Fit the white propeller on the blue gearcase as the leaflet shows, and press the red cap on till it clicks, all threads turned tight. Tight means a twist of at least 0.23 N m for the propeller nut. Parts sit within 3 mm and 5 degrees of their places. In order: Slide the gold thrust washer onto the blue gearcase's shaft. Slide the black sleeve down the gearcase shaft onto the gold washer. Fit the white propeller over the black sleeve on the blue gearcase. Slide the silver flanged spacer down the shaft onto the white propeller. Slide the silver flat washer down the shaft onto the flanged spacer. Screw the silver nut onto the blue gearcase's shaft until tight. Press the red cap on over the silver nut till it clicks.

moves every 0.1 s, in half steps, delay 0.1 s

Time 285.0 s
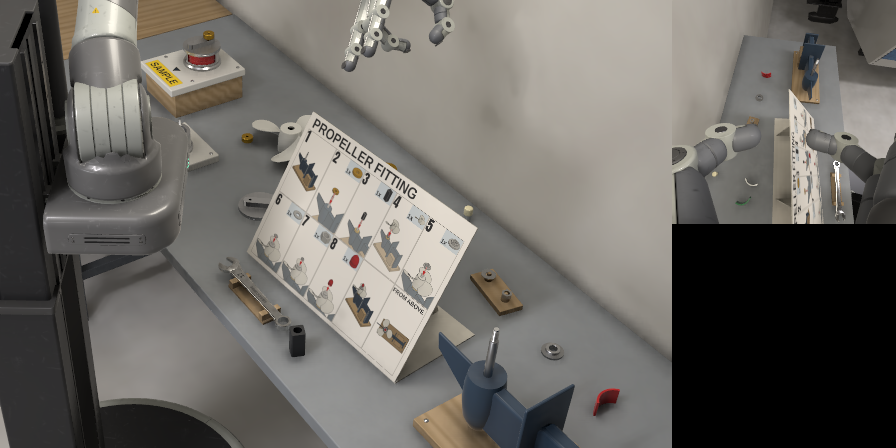C538 R542703624544568442422496437045t500464660i530623658m500533660r470623658e414671671

R509538595507474504500t500499499
R507546594507476504500t500500499
R504552591507476504500e485500498
R498560586507478504500e485502498
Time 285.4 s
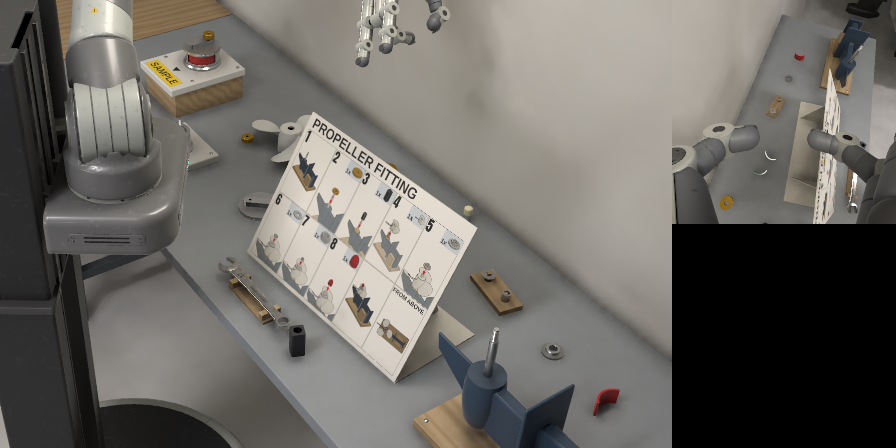C538 R544711646552573455436497423047t500463658i530623658m500534660r470623658e410671671

R495566581505480503500e486508502
R492572578505480503500e487514506
R488576572506482505500e486516508
R484580565503484503500e486520510
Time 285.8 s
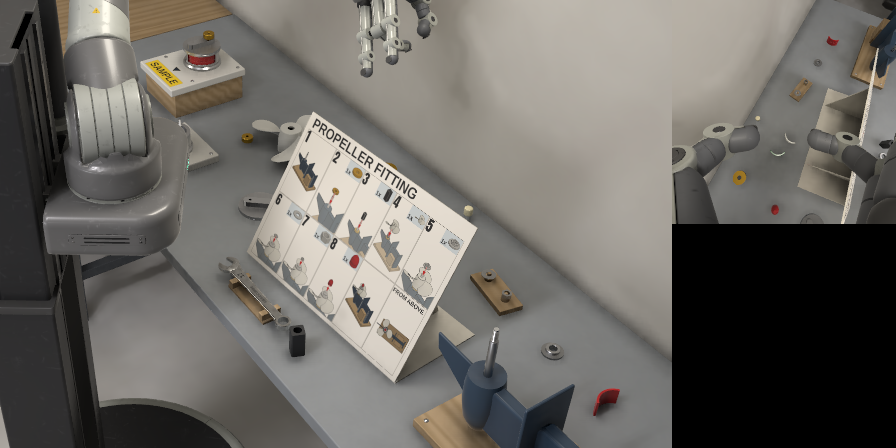C538 R543726666556576466449499414047t500464658i530623658m500534660r470623658e407674672

R482584559503486503500e486524510
R479588556503488503500
R477590550503488503500
R476592547503488503500
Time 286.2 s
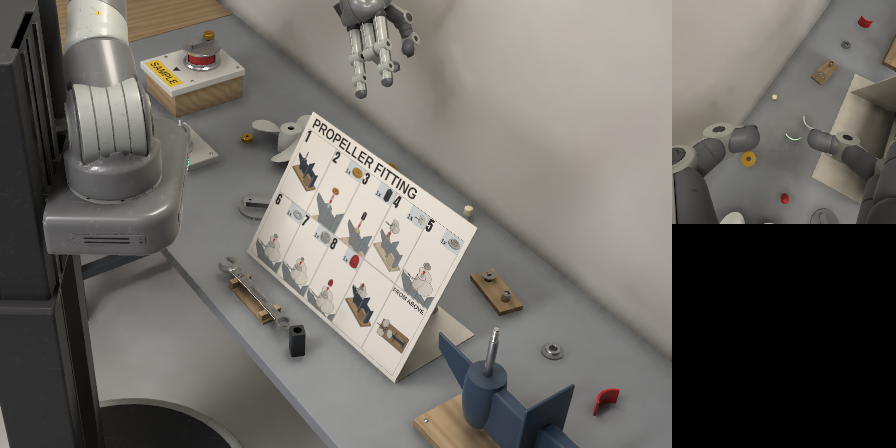C538 R539745680557578473458499409047t500464658i530623658m500534660r470623658e405680675

R474592547503490503500
R474592547503490503500
R474594547501490504500
R474592547501490502500
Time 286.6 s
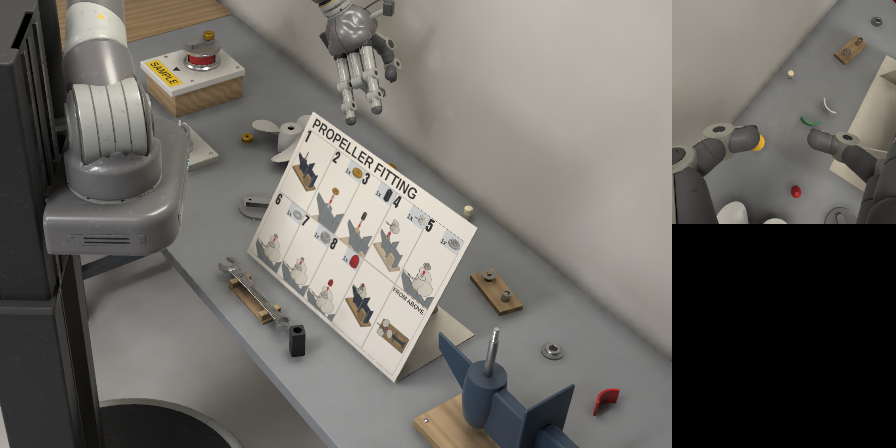C538 R534766691557579479466500406047t500464658i530623658m500534660r470623658e402688678

R474592547502490501500
R474590547503490503500
R478586544503490503500
R480578539503490503500
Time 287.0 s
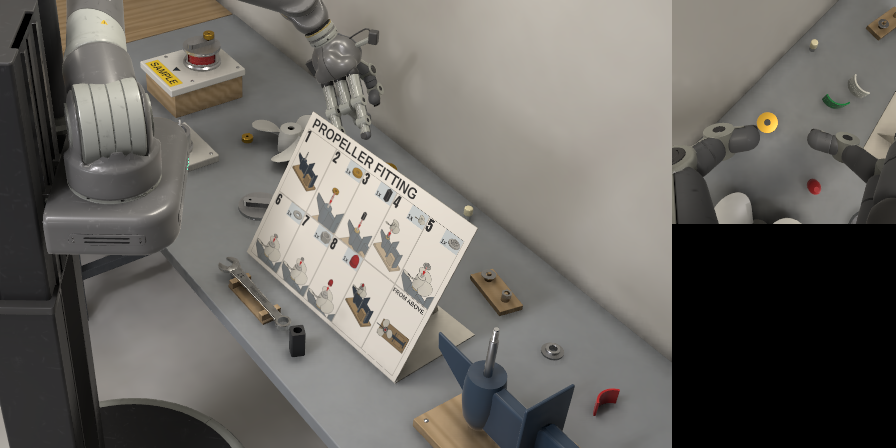C538 R528787702557580483473500404047t500464658i530623658m500534660r470623658e401699681

R484560530501492502500
R489540520501496502500
R493522510
hold
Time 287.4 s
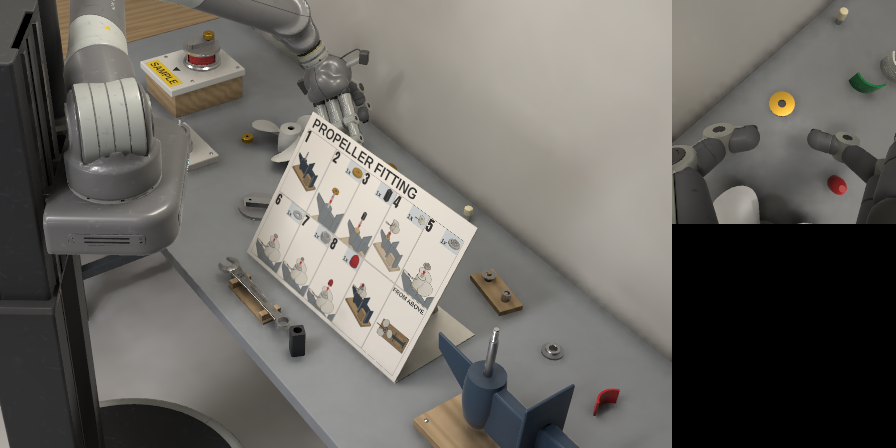C538 R525801709557581487478499403047t500464658i530623658m500534660r470623658e401706683

hold
hold
R505500496501492502500
R509502495500484506500
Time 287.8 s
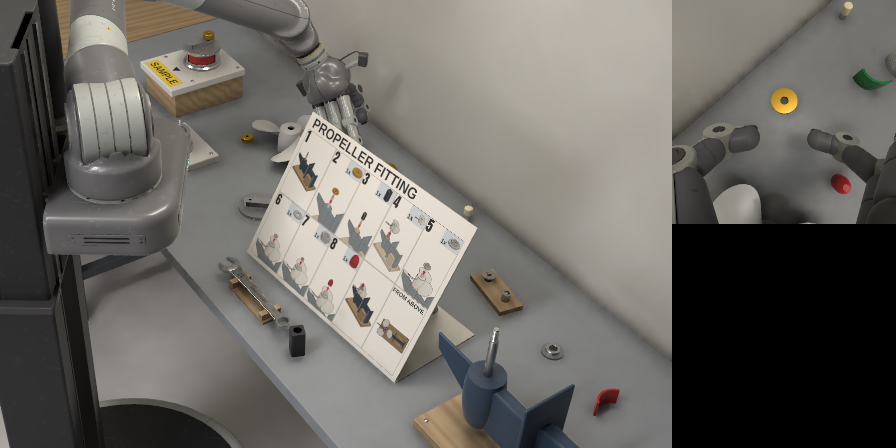C538 R524802709556582487478500402047t500464658i530623658m500534660r470623658e401707683

R512502492500476508500
R517504493499468511500
R518506491498462515500
R520508490498460515500
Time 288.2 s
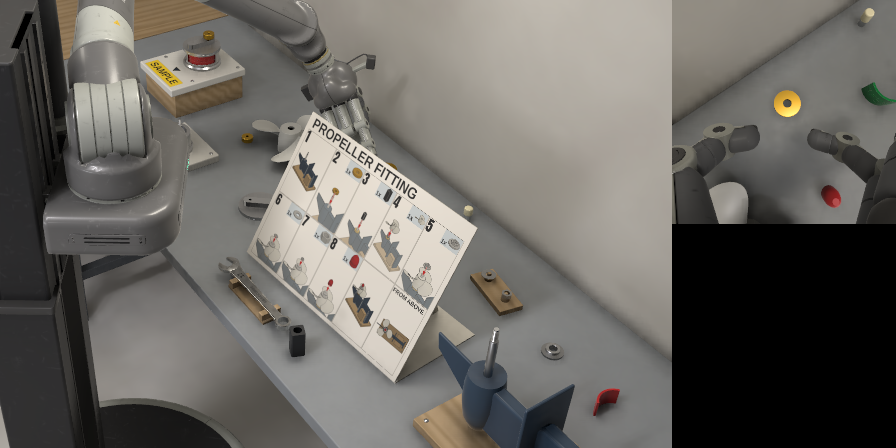C538 R527802708553585496496498400047t500464658i530623658m500534660r470623658e410695681

R520510490498458515500
R521512492496456516500
R522512491494456516500
R522516491492454517500
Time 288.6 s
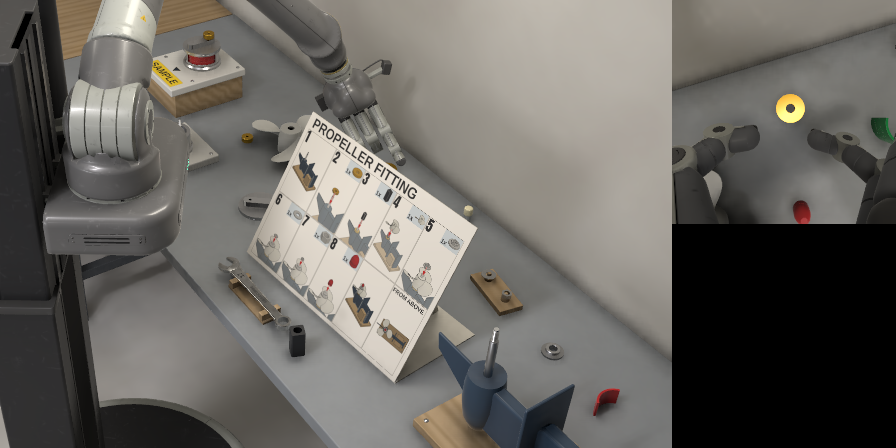C538 R531805706542590509528497404047t500464658i530623658m500534660r470623658e434677674

R523526493492454517500
R526534497494456514500
R524540497493460512500
R520540498493466510500
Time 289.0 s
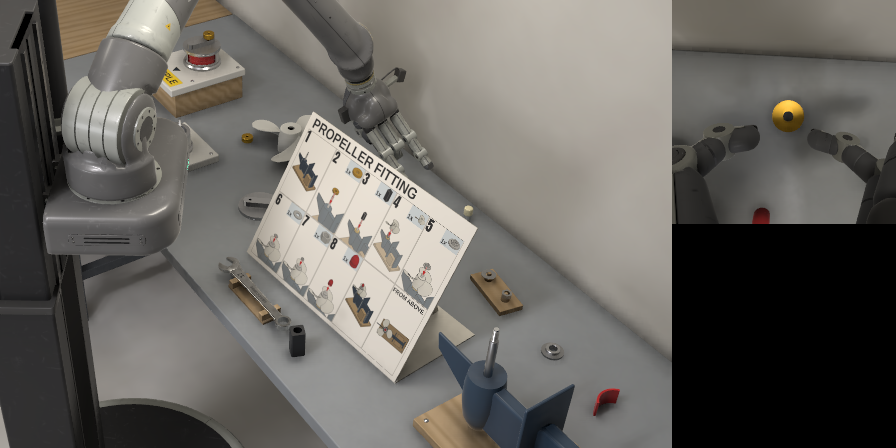C538 R536811705527595516560496420047t500464658i530623658m500534660r470623658e456674665

R515540500493478506500
R508536500497488503500
R502532499
R501526498
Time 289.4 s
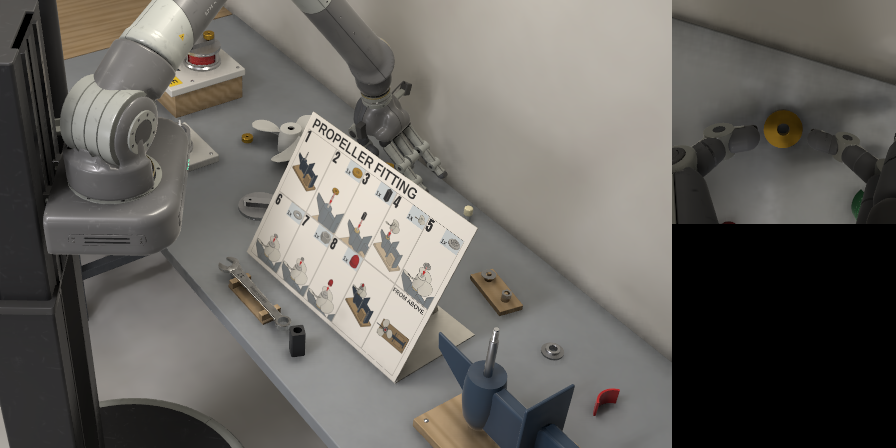C538 R540820705519597515574496433047t500464658i530623658m500534660r470623658e466680664

R500516500
hold
hold
Rt500503500m500496500
